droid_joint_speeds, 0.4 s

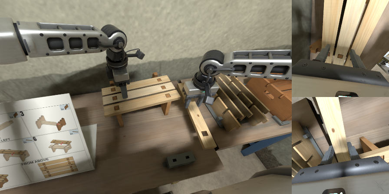R joints 82 63 -102 113 -101 74 56, 387 -278 103, 0 -1 -100, 8 100 -1, 43. L joints 95 8 -108 75 -80 75 -20, 484 0 159, 0 0 -100, -100 -9 0, 63. Torso joints 465. Base. Head -12 50. Camera 115 -16 534, 63 -13 -77, -21 -98 0

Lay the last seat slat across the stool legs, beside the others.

[0.28, -0.35, 0.31, -0.39, 0.37, 0.45, 0.98, 0.70, 0.19, 0.54, -0.05, 0.91, -0.11, -0.06, 0.35, 0.42, 0.000, 0.000, 0.000, 0.000, 0.00, 0.00]
